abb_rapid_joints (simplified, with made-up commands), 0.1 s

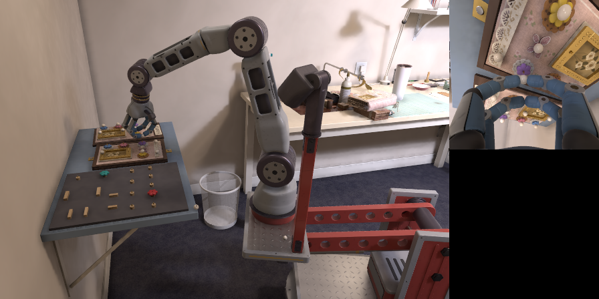R joints 8 10 106 -9 52 -52, 830 -102 873, 20 -15 -97, 65 76 1, 8, tips 19 -12 131, 18 12 131, -18 8 129, -18 -7 129. Torso joints 153. Base. Camera 387 1019 1382, 9 -89 -44, -99 -11 0
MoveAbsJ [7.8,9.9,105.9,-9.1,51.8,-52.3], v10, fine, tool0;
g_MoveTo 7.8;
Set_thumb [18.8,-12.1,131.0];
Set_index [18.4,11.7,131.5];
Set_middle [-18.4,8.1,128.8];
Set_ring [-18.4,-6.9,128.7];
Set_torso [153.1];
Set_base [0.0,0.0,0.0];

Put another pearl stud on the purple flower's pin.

MoveAbsJ [8.0,10.4,106.5,-9.4,50.4,-52.4], v60, fine, tool0;
g_MoveTo 0.0;
Set_thumb [18.7,-8.9,129.4];
Set_index [18.4,6.8,129.4];
Set_middle [-18.4,8.4,128.8];
Set_ring [-18.4,-7.3,128.7];
Set_base [0.2,0.0,0.0];
